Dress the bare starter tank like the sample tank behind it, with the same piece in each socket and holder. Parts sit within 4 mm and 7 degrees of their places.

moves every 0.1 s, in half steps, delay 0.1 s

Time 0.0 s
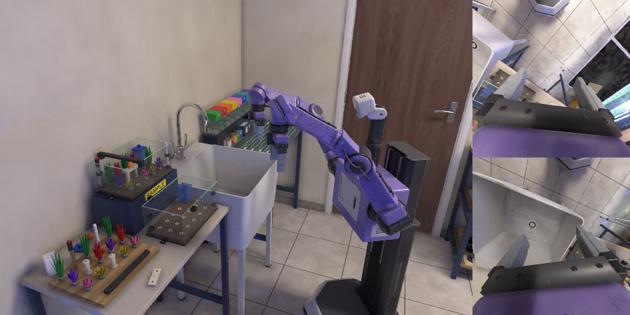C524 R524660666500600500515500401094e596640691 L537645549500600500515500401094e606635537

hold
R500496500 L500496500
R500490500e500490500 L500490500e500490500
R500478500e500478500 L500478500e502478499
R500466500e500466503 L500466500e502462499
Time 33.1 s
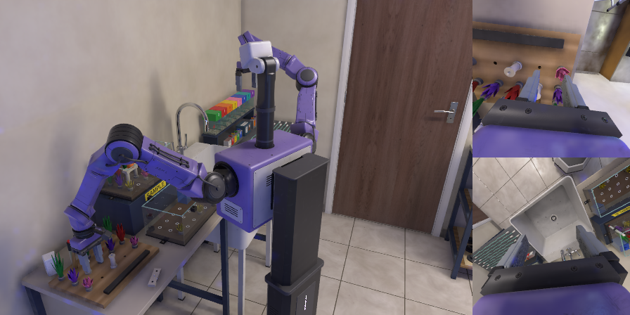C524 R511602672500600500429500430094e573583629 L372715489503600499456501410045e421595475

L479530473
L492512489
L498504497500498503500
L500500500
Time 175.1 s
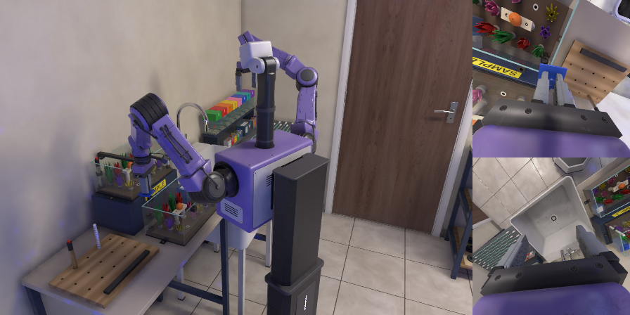C524 R511602672500600500429500430094e573583629 L411681570499600499477499403015e437578508

L585506621502510499500e521514594
L575508629502510499500
L567512635502510499500
L560516638502512499500
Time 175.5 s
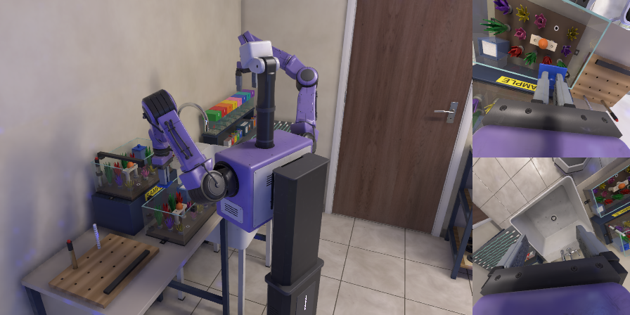C524 R511602672500600500429500430094e574583629 L423681587500600499472499404015e440580520

L549520641502512499500
L540524643502512499500
L530530643502510499500
L521540637503510500500
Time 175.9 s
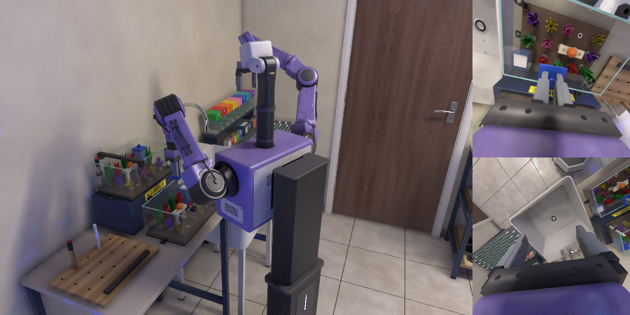C524 R511602672500600500429500430094e574583629 L432685613500600499465499406015e444592543

L513570606503510500500e506604581
L509598568
L504606535
L501594514503502500500
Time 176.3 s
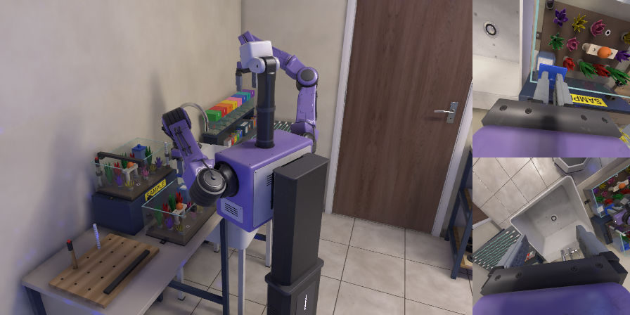C524 R511602672500600500429500430094e574583629 L434696629500600499461499408015e445608555

L501562504
hold
hold
hold
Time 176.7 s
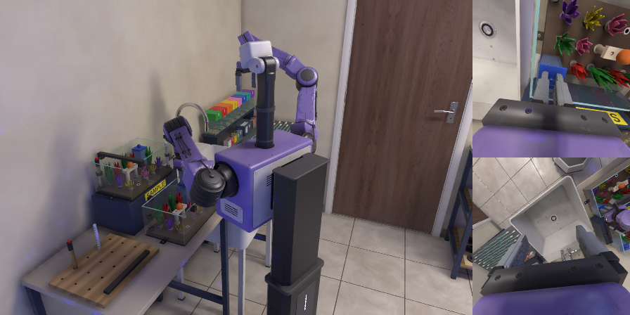C524 R511602672500600500429500430094e574583629 L434706630500600500461500408015e445612557

hold
hold
L498502501
L498504504
L496504508
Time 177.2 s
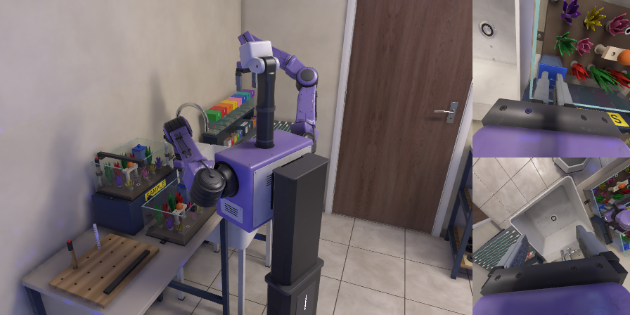C524 R511602672500600500429500430094e574583629 L434707630500600500460500408015e445613557

L497506510
L497506510
L499510506
L498510504
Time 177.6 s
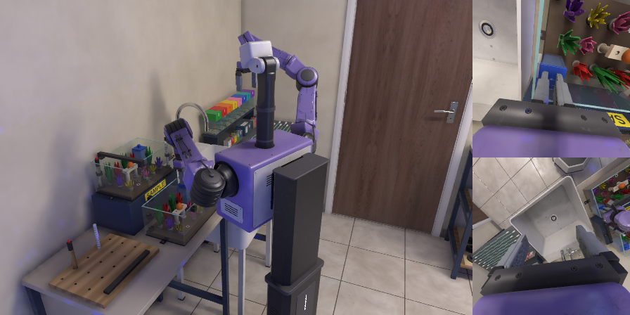C524 R511602672500600500429500430094e574583629 L434708632500600500461500408015e445615558

L498512501
L500510500
hold
hold
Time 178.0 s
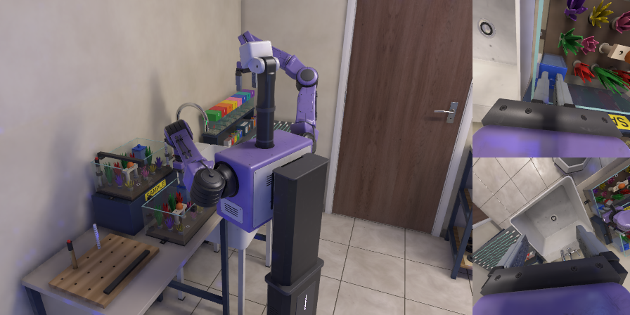C524 R511602672500600500429500430094e574583629 L433709632500600500460500408015e445616558

hold
L501500502500500500510
L501500502500500500506
hold
hold
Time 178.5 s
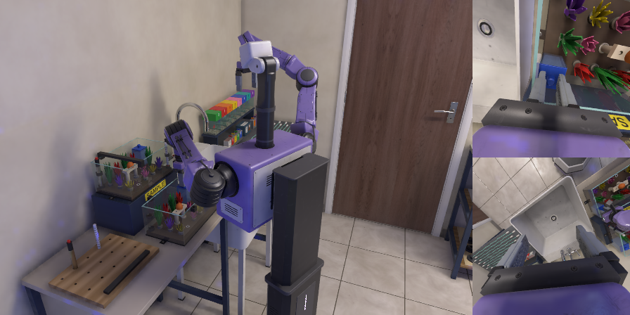C524 R511602671500600500429500430094e574583629 L434710632500600500460500408021e445617558

L500496500
L500472500
L499446496
L497428470
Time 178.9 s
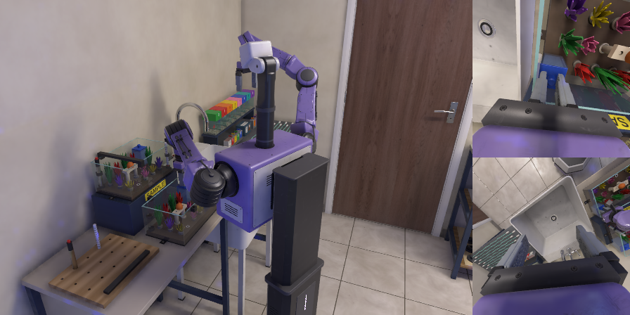C524 R511602672500600500429500430094e574583629 L434708632500600500460500408021e446614557

L494426436
L489440403e476398425
L480458382
L472474371
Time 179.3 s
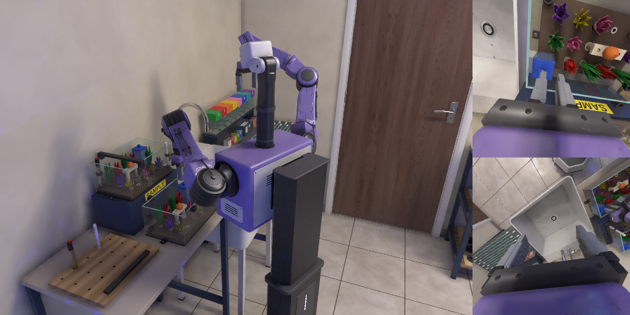C524 R511602672500600500429500430094e574583629 L432696622499600500460500408021e443599547

L465484368
L458490369499500498500
L449492370
L442496374e464464407
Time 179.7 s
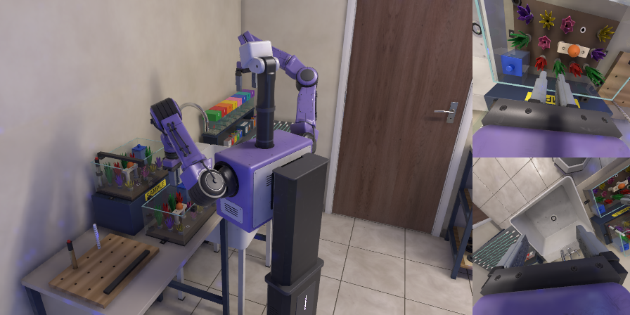C524 R511602672500600500429500430094e574583629 L426693600500600501460501408021e438587532

L436498376499500498503e464474407
L426502380e464484409
L420502385e466490413
L414504390e464498417
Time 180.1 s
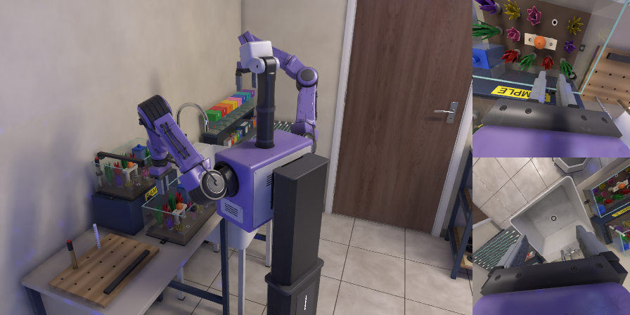C524 R511602672500600500429500430094e573583629 L417693583500600501460501408024e434584520

L409506396e464506419
L402508401e463514425
L397510407e465522431
L392512414e464528439
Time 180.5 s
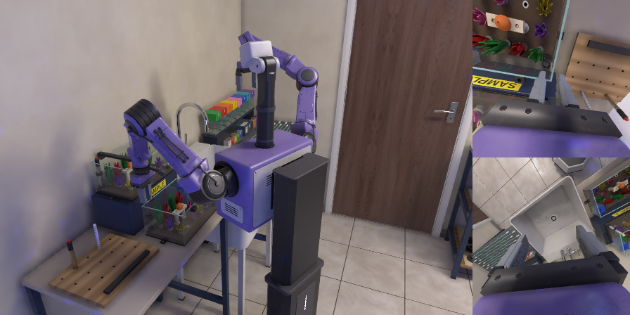C524 R511602672500600500429500430094e574583629 L402694566501600501460501408024e428584506

L386514419e463534448
L382516427e460542457
L379518434e460548467
L376522443e457556480
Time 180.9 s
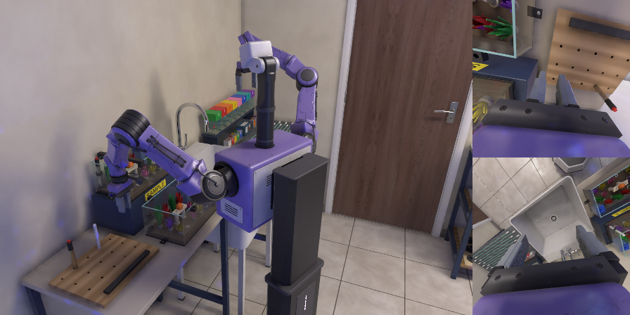C524 R511602672500600500429500430094e574583629 L381696551501600501460501408024e419592495

L380528451e458560491
L398534465e461558502
L422536476e469550509
L454526489e480532510
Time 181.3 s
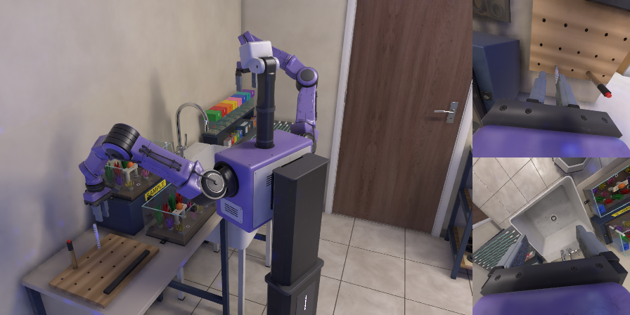C524 R511602672500600500429500430094e574583629 L362701543501600500460501408024e413602494

L478512497500500503500e492516506
hold
hold
hold
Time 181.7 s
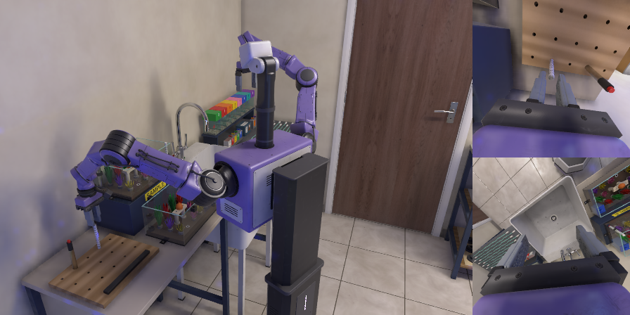C524 R511602672500600500429500430094e573583629 L358703542501600500460500408024e412604495

hold
L500510500
L500520500
L500526500
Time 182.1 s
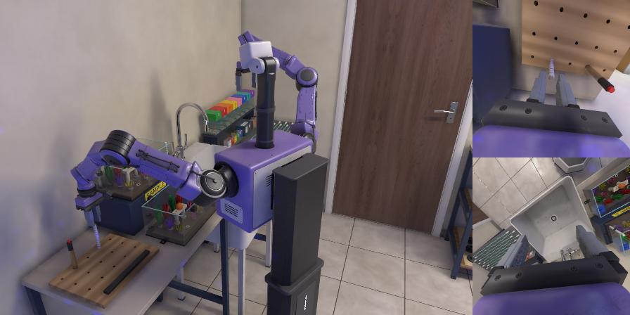C524 R511602672500600500429500430094e573583629 L358704542500600500460500408024e411604496

L500524500
L500516500
hold
hold
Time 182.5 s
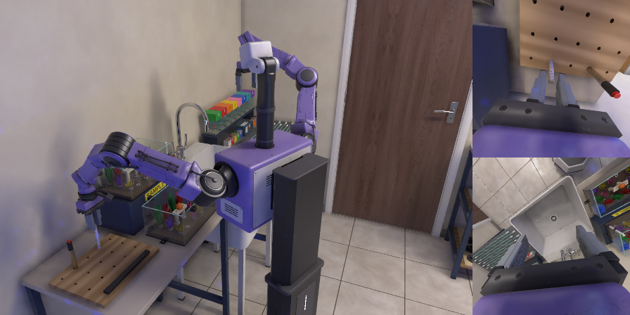C524 R511602672500600500429500430094e573583629 L358708542500600500461500408024e411606496

hold
L500500500500500500484
hold
hold
hold
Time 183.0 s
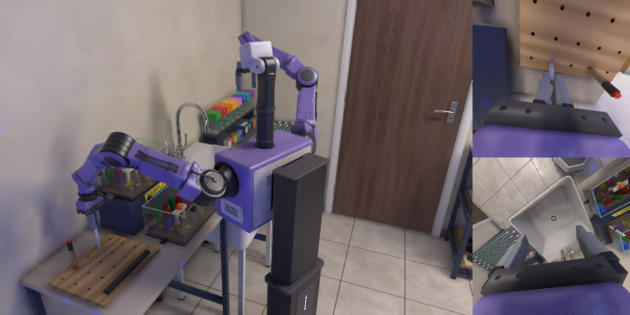C524 R511602672500600500429500430094e573583629 L358708542500600500460500408011e411606496

L500486500
L500458500
L507424502
L519394505e530448477
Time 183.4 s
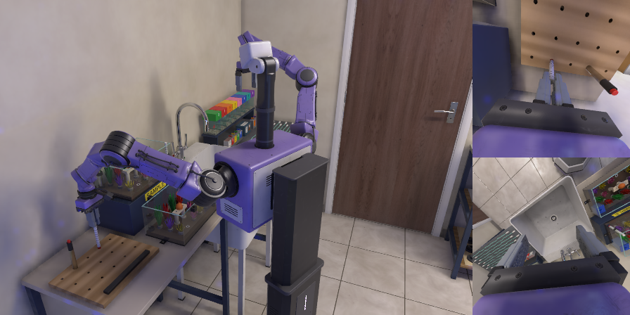C524 R511602672500600500429500430094e573583629 L358704542500600500461501408011e411605496

L538382511e539438473
L559382518e548432474
L579394528e553432480
L594408534e558434486
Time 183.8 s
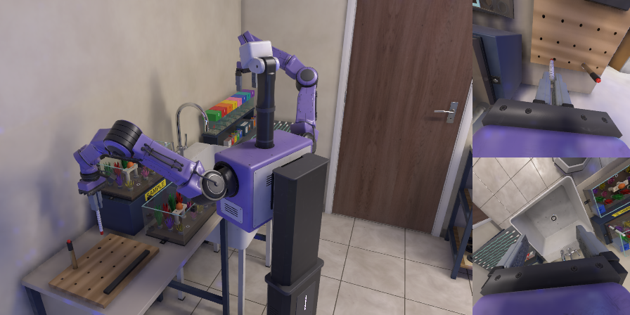C524 R511602672500600500429500430094e573583629 L366683545500600501460500408011e420592491

L605422543e559438495
L613432547e558444501
L618442553e556450508
L621452556e555454513
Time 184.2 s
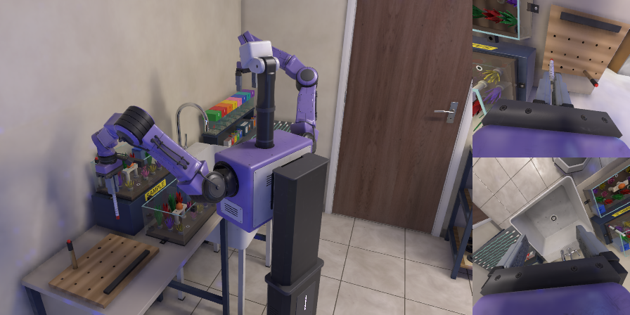C524 R511602672500600500429500430094e573583629 L384671553499600500460500408011e430582490

L622460561e553460523
L620466565e550464530
L620472569e549470535
L620476572e546474541
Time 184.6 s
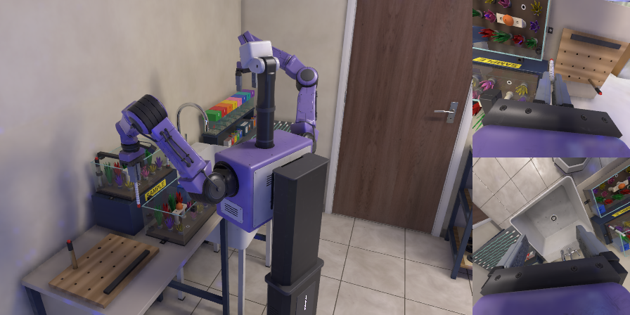C524 R511602672500600500429500430094e573583629 L404665563500600500460500408011e438576495

L620482575
L618484579
L616488583
L614492584
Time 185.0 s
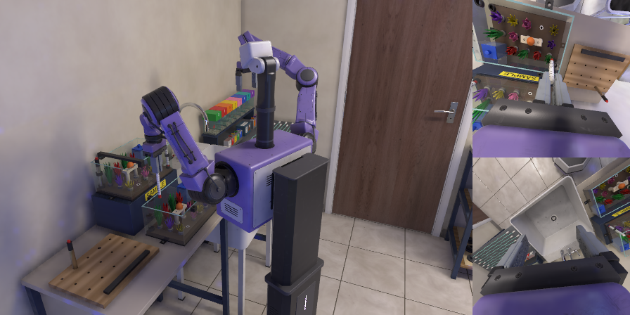C524 R511602672500600500429500430094e573583629 L423661575499600500461499408011e447572503

L614496587e538496567
L612500588
L610502592
L607506595
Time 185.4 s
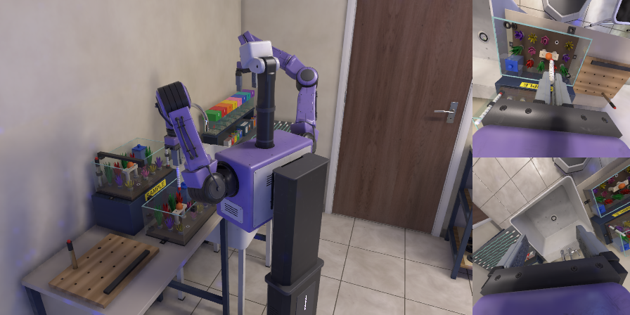C524 R511602672500600500429500430094e573583629 L439661588499600499461499408011e452571512

L604508597
L603512600
L600518602e527538588
L596526603e512550592
